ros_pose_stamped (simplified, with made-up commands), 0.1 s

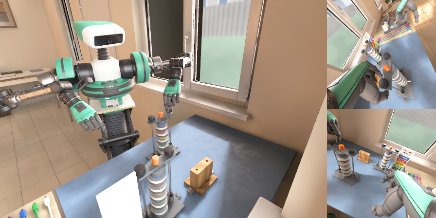R 415 -87 234, -10 31 -94, 94 34 1, 49, tips 15 3 124, 15 90 125, 6 44 75, -10 40 66, -22 39 59. L 417 238 259, -1 -1 -100, -76 65 0, 25, tips 15 -19 124, 15 -75 126, 6 -43 74, -10 -40 66, -21 -39 60. Base. Camera 1095 -56 583, -85 33 -41, 38 92 -5
right_pose: {position: {x: 0.4154, y: -0.0870, z: 0.2336}, orientation: {x: -0.564, y: -0.808, z: -0.100, w: 0.134}}
right_gripper: {position: 0.0487}
right_thumb: {thumb_x: 0.0146, thumb_y: 0.0033, thumb_z: 0.1240}
right_index: {index_x: 0.0151, index_y: 0.0901, index_z: 0.1254}
right_middle: {middle_x: 0.0057, middle_y: 0.0439, middle_z: 0.0746}
right_ring: {ring_x: -0.0097, ring_y: 0.0402, ring_z: 0.0656}
right_little: {little_x: -0.0215, little_y: 0.0388, little_z: 0.0593}
left_pose: {position: {x: 0.4166, y: 0.2382, z: 0.2586}, orientation: {x: 0.418, y: -0.908, z: 0.001, w: 0.006}}
left_gripper: {position: 0.0247}
left_thumb: {thumb_x: 0.0150, thumb_y: -0.0193, thumb_z: 0.1242}
left_index: {index_x: 0.0150, index_y: -0.0747, index_z: 0.1257}
left_middle: {middle_x: 0.0064, middle_y: -0.0433, middle_z: 0.0739}
left_ring: {ring_x: -0.0100, ring_y: -0.0402, ring_z: 0.0662}
left_little: {little_x: -0.0213, little_y: -0.0388, little_z: 0.0597}
base: {forward: 0.0000, left: 0.0000, turn_left: 0.000}

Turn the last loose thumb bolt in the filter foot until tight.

right_pose: {position: {x: 0.4157, y: -0.0871, z: 0.2336}, orientation: {x: -0.564, y: -0.808, z: -0.100, w: 0.134}}
right_thumb: {thumb_x: 0.0147, thumb_y: 0.0034, thumb_z: 0.1240}
right_index: {index_x: 0.0152, index_y: 0.0903, index_z: 0.1254}
right_middle: {middle_x: 0.0057, middle_y: 0.0440, middle_z: 0.0747}
right_ring: {ring_x: -0.0097, ring_y: 0.0402, ring_z: 0.0649}
right_little: {little_x: -0.0214, little_y: 0.0389, little_z: 0.0593}
left_pose: {position: {x: 0.4165, y: 0.2367, z: 0.2576}, orientation: {x: 0.617, y: -0.787, z: 0.001, w: 0.005}}
left_gripper: {position: 0.0249}
left_thumb: {thumb_x: 0.0148, thumb_y: -0.0192, thumb_z: 0.1242}
left_index: {index_x: 0.0150, index_y: -0.0746, index_z: 0.1257}
left_middle: {middle_x: 0.0063, middle_y: -0.0437, middle_z: 0.0738}
left_ring: {ring_x: -0.0100, ring_y: -0.0401, ring_z: 0.0657}
left_little: {little_x: -0.0214, little_y: -0.0392, little_z: 0.0593}
base: {forward: 0.0001, left: 0.0000, turn_left: 0.000}
